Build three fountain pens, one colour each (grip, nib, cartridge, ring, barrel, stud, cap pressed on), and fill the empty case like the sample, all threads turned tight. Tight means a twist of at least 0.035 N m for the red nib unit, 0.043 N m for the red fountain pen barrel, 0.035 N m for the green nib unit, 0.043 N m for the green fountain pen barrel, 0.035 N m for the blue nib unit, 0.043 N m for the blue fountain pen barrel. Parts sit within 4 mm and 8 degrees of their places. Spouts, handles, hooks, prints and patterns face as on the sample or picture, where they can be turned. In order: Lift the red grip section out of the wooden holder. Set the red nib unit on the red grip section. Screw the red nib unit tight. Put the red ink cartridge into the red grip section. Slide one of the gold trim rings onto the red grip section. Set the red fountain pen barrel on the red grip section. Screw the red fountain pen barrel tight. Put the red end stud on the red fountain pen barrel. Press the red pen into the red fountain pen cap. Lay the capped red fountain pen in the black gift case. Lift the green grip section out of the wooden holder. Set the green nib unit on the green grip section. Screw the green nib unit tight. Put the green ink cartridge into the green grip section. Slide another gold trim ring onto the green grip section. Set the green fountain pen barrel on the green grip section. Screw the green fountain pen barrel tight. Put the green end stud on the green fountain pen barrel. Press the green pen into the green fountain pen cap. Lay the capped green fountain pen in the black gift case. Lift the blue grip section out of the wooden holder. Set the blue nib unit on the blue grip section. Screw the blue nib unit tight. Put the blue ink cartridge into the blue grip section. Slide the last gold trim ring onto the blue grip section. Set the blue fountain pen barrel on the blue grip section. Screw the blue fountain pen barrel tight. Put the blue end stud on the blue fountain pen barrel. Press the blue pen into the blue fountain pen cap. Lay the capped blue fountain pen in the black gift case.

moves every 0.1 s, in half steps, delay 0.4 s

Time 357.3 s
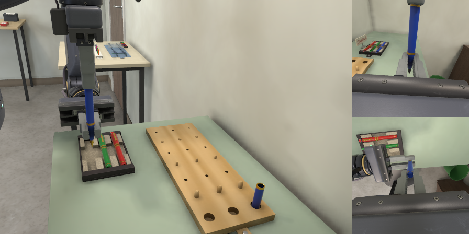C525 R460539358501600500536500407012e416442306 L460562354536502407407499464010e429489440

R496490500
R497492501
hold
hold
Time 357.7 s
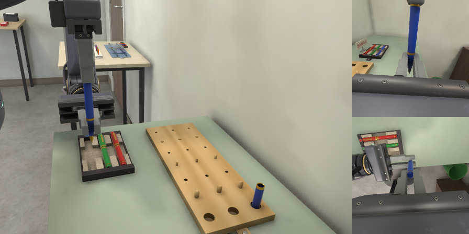C525 R460536357501600500535499406012e414441305 L461559353536500407407500464010e428488440

R497496501502500501510
hold
hold
hold
hold
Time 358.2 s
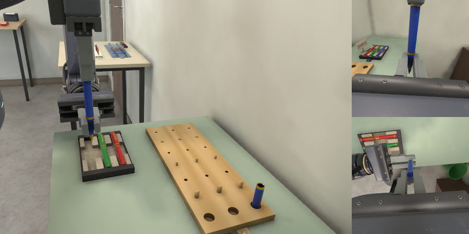C525 R460536357500600500536499407012e413441305 L461558353535500407407501465010e428488440

R497498501
R497500501
R497508501
R497518501
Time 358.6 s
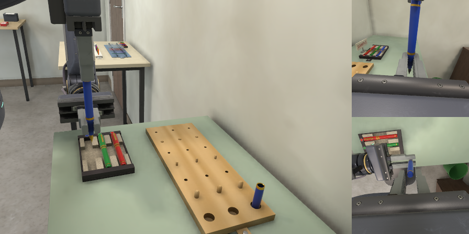C525 R460535357500600500536500407022e413441305 L461559354535500407407501465010e428488440

R497532501
R496546500
R496552498
R497552501
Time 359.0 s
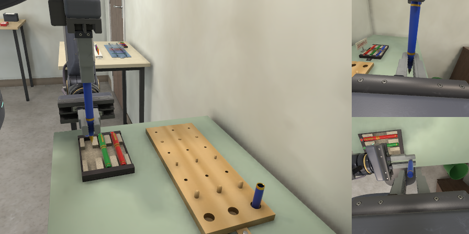C525 R460537357500600500536500407022e414441305 L461559354536500407407501464010e428488440

R497544501
R497536501e530514503
R497526501
R498516499
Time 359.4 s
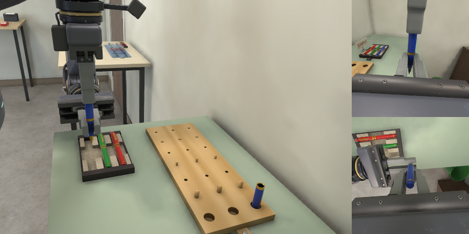C525 R459547357500600500536500407022e419443307 L461559354536500407407501464010e428488440

R498506499
R497502501
hold
hold
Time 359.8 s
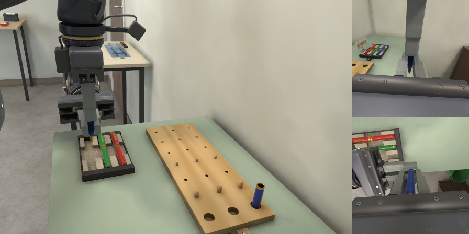C525 R459555357500600500536500407022e425445308 L461559354536500407407501464010e428488440

R498498499500500500478
hold
R497498501
hold
hold
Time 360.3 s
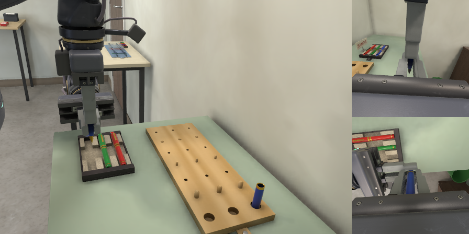C525 R459555357500600500536500407022e426446308 L461559354536500407407501464010e428488440

R497498501
hold
hold
L497498501500500500516
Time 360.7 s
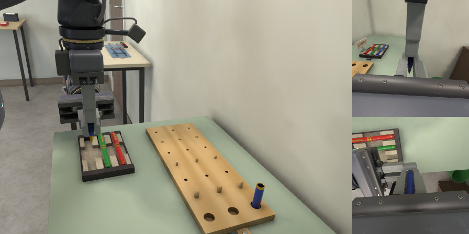C525 R459555357500600500536500407013e426446308 L461559354536501407407501464010e428488440

hold
hold
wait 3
R500498496
R502498486
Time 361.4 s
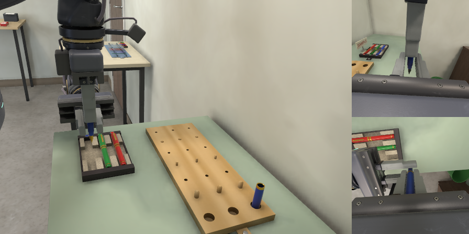C525 R459555357500600500536500407013e426446308 L460559354536501407407501464026e428488440

R514498471
R529500458
R552500456
R575500465
R591502477
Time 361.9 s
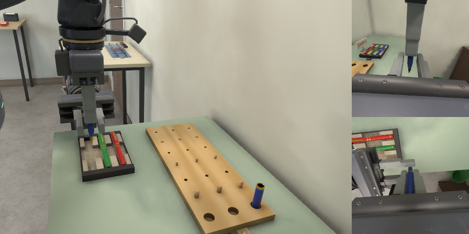C525 R460555356500600500536500407013e425445307 L460559354536500407407500464026e428488440

R596502493
R597502502
R600500504
R598500505
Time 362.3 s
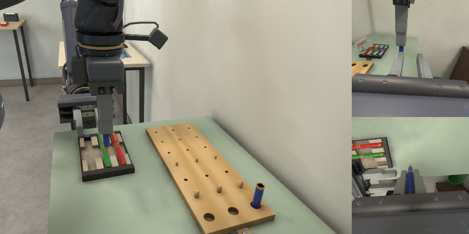C525 R471555347500600501536501407013e427447305 L460559354536501407407501464026e428488440

R598502505
R598502505
R598500503e559560521
R598500503e557566525
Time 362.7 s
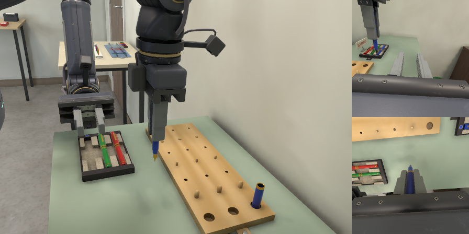C525 R493556346499600500536501407013e440455307 L461559354536501407407500464026e428488440

R600502504e556574536
R592504506e552578545
R582510504e546582547
R561522503
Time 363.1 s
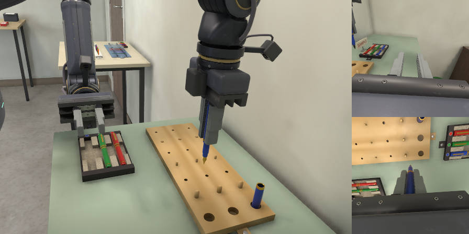C525 R516557347499600500536501407013e453467312 L461559354536501407407500464026e428488440

R534538503
R513546502
R503544499
R498536499
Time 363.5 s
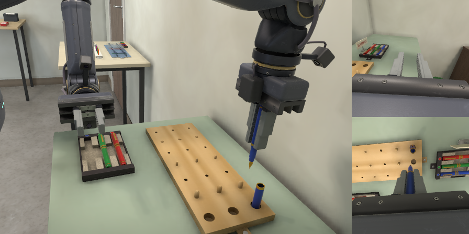C525 R536559347499600500536501407013e464484320 L461559354536501407407500464026e428488440

R497526501
R496516503
hold
hold
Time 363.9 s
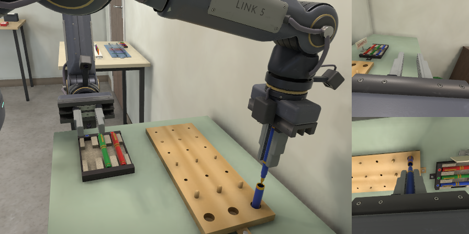C525 R541568347500600500536500407013e468493324 L460559354536501407407501464026e428488440

hold
R497498501
R497500501
R496502500
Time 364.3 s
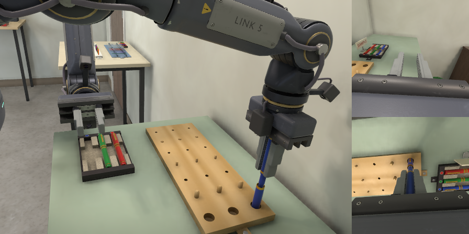C525 R541573347500600500536500407013e469495324 L461559354536501407407500464026e428488440

R496506498
R498508499
R497510501
R497510501
R496508500
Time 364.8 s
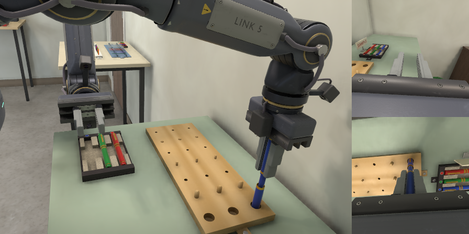C525 R541573347500600500536500407013e469495324 L461559354536501407407500464026e428488440

hold
hold
hold
R497506501
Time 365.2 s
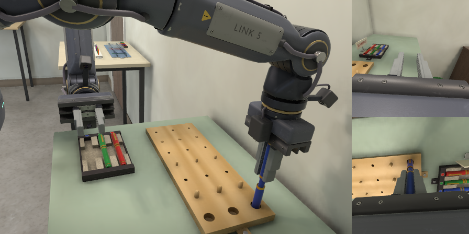C525 R541576347500600500536500407013e469496324 L461559354536501407407500464026e428488440

R497514501
R497520501
R497522501
R497522501
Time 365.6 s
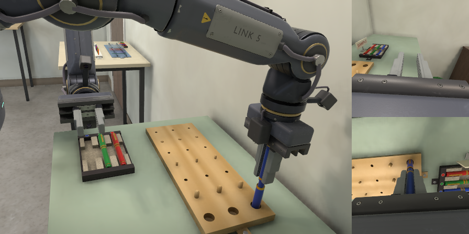C525 R541576347500600500536500407013e469496324 L461559354536501407407500464026e428488440

R497528501
R497528501
hold
hold
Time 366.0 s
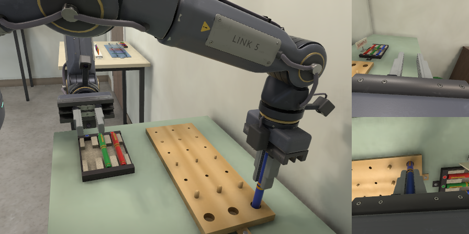C525 R541579347500600500535500406013e469498324 L460559354536500407407501464026e428488440

R496520500
R496512500
R496504500
R496498500
R496496500
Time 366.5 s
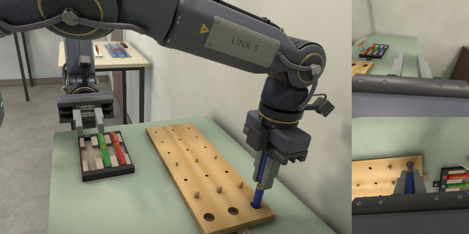C525 R541580347500600500535500406013e470499325 L460559354536500407407501464026e428488440

hold
hold
hold
R497496501500500500510
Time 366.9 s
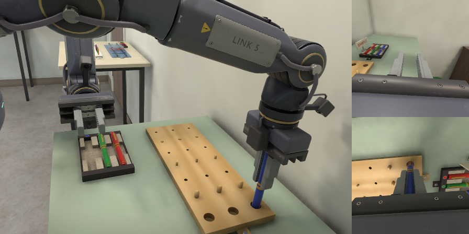C525 R541580347500600500536500407013e469498324 L461559354536501407407500464026e428488440

R497498501500500500507
R497498501
hold
hold
hold
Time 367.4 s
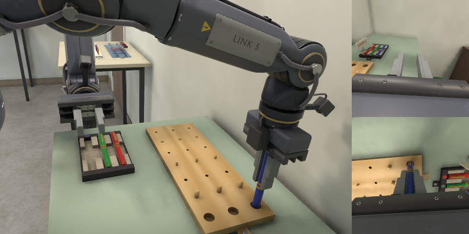C525 R541579347500600500536500407013e469498324 L461559354536501407407501464026e428488440

hold
R497492501
R497484501
R497472501
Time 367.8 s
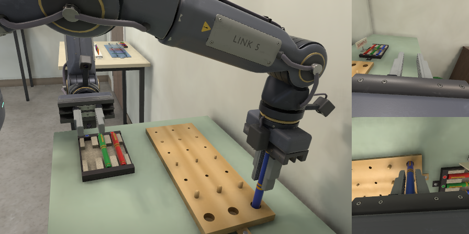C525 R541579347500600500536500407020e469498324 L461559354536501407407500464026e428488440

R497468501
R497470501
R496480500
hold
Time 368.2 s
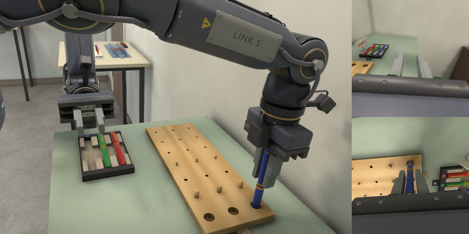C525 R541577347500600500536500407020e469497324 L461559354536501407407500464026e428488440

R497496501
hold
hold
hold
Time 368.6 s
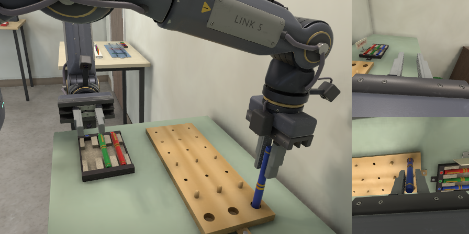C525 R541572347500600500536500407020e468494324 L460559354536501407407500464026e428488440

hold
hold
R497498501500500500480
hold
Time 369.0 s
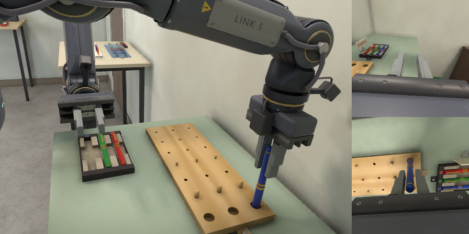C525 R541572347500600500536500407020e468494324 L461559354536501407407500464026e428488440

hold
hold
hold
R497490501
R497480501
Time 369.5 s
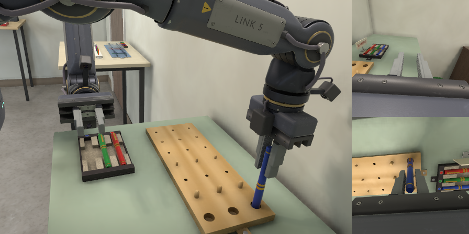C525 R541572347500600500536501407013e468494324 L461559354536501407407500464026e428488440

R497458501
R496438500
R496426500
R496422500498498499500
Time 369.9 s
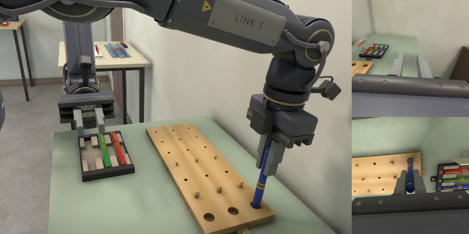C525 R541571347500600500536501407013e468494324 L461559354536501407407500464026e428488440

R485432499500490500500
R469450496500480500500
R445470489500466500500e469444454
R421484484500454500500e455434436
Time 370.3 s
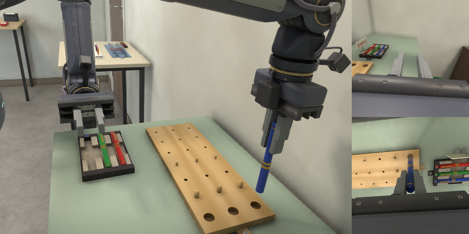C525 R541558347500600500536500407013e467489324 L460559354536501407407501464026e428488440

R405494481500448500500
R396498481500446500500
R394500485499446502500
R394502489499444502500
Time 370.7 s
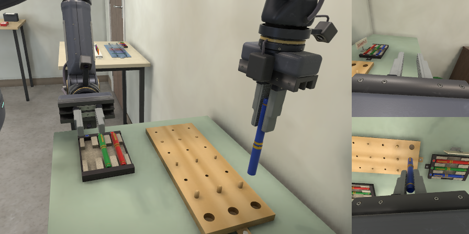C525 R533549346500600500554500416013e461478319 L461559354535500407407500465026e428488440

R397506493501444503500
R396510495501446503500
R398512500500446500500
R395514505500444500500
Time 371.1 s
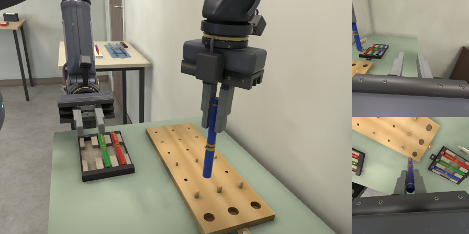C525 R511549342501600500583499444013e448463306 L460559354535501407407501465026e428488440

R396514508499446502500
R399516512499446502500
R409514523500452500500
R420510537500460500500e487494500
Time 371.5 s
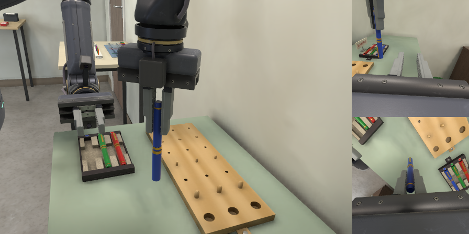C525 R489551341501600500599499484013e435454300 L461559354535501407407501465026e428488440

R439506544499472502500
R462504542499484502500
R478500536502494501500
R485498526
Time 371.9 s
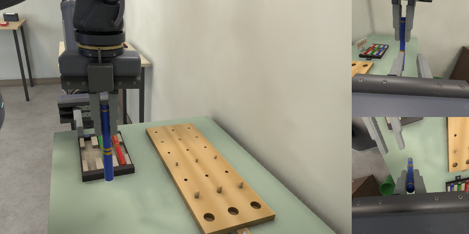C525 R468555345501600500597499522013e426449298 L460559354536501407407501464026e428488440

R491498514
hold
R499498502
hold
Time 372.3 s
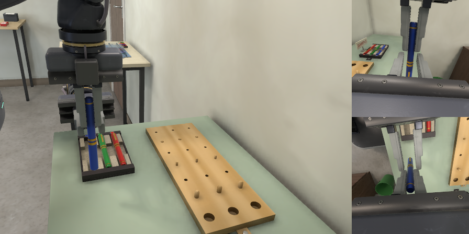C525 R461556353500600500594500533013e427449300 L461559354536501407407500464026e428488440

hold
L498498499500500500497
L498498499500500500497
hold
L497500501500500500497
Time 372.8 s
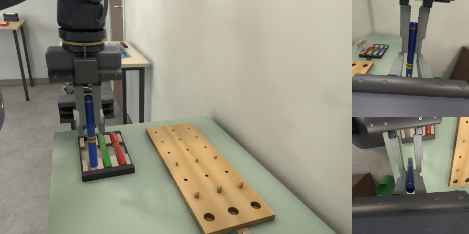C525 R460556355500600500595500532013e428449301 L460559354536501407407500464026e428488440

L497500501500500500497
L497500501500500500497
L497498501498500499497
L497498501498500499497
L497498501500500500497
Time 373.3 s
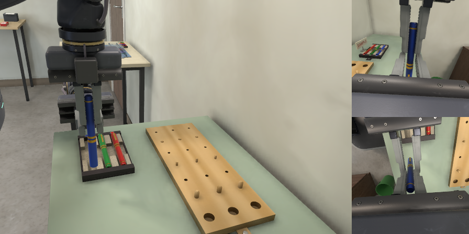C525 R460556355500600500595500532013e428449301 L461559354536501407407500464020e428488440

L497498501501500498497
L497498501501500498497
L497498501500500500497
L498498499500500500497
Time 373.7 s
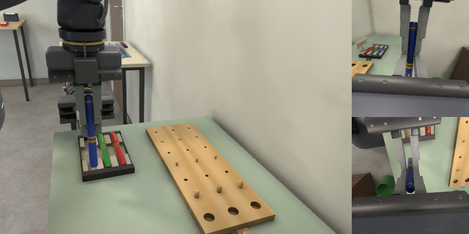C525 R460556355500600500595500532013e428449301 L460559354536500407407500464014e428489440

L498500499500500500497
L497498501500500500497
L497498501500500500497
hold
R497500501498500499510 L497498501500500500497
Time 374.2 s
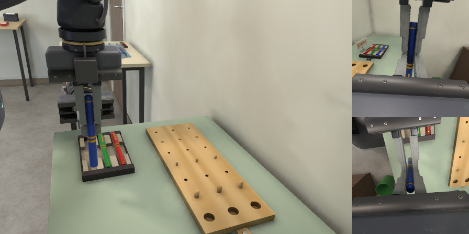C525 R460556355500600501595500532013e428449301 L461559354536500407407500464013e428488440

R497500501498500499509
hold
R498498499500500500500 L498498499
hold
R501498494
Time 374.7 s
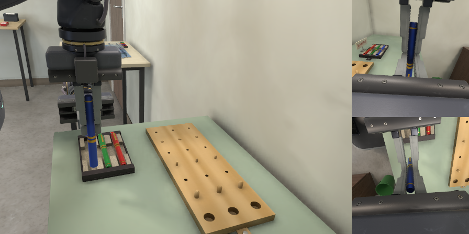C525 R460556355500600500595500533013e428449301 L460559354536500407407500464013e428488440

R504500482
R515494463
R529488445
R543476434 L496502503506500501500
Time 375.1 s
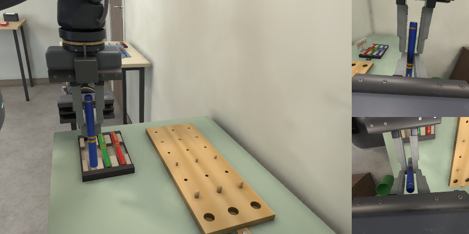C525 R460556354500600500595500533022e428449301 L460559354536500407407500464013e428488440

R556464429 L497506507515500505500
R556456438 L493512514532500513500
R553456450 L491520520547500518500
R538466467 L484524528556500522500
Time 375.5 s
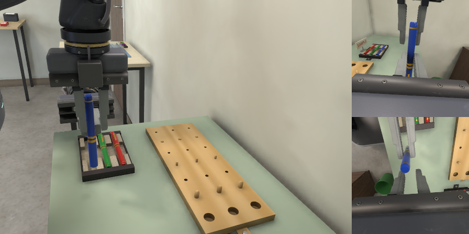C525 R465554345500600500595500533022e425449298 L460559354536501407407500464013e428488440

R524478478 L481528540561500525500
R511488490 L479532550564500524500
L475534557564500524500e449434440
L474536563564498524500e453446409
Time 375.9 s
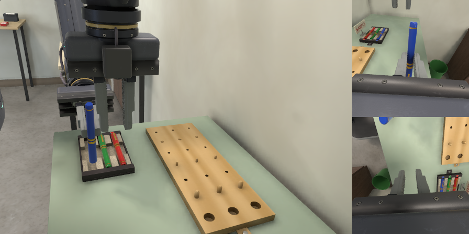C525 R478545332500600500595500533022e420448295 L459563357534530411406500465013e423477437

L474538563564498524500e454462369
L475540561564500524500e457488335
L476542555563500526500
L480544546559498524500
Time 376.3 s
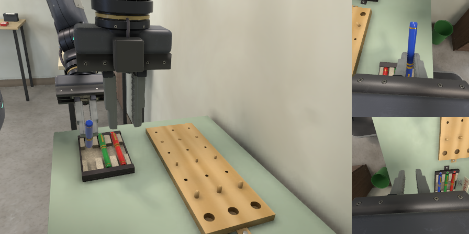C525 R480543330500600500595500533022e420448295 L455570368524573436406500465013e411459427

R497498501 L485544537554498521500
L489536523538500514500
L492530512523500509500
L496522505
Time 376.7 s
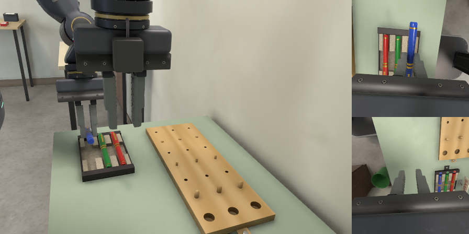C525 R480543330500600500595500533022e420448295 L450579381509597477407500464013e402456396

L496514503502500501500
L497506501
hold
hold
